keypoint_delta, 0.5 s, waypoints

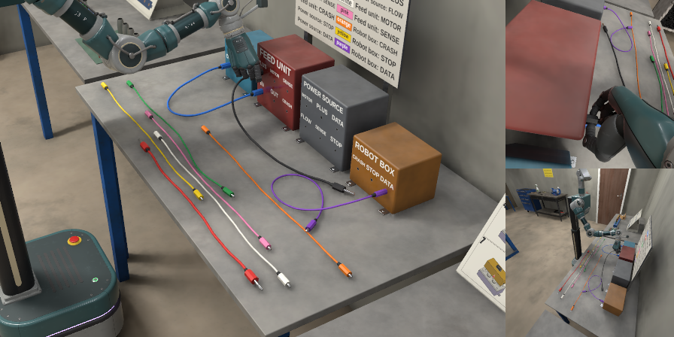R 7 889 1759, 23 92 32, 28 25 -93, 3, tips 15 36 105, 18 62 107, 6 45 65, -10 42 57, -22 42 52. Base. Camera 989, 0 57 82, 100 0 0

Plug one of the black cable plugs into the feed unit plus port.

R489476482483498515500504493t503490501i499508501m500499508r500499507l501497507 B500500500
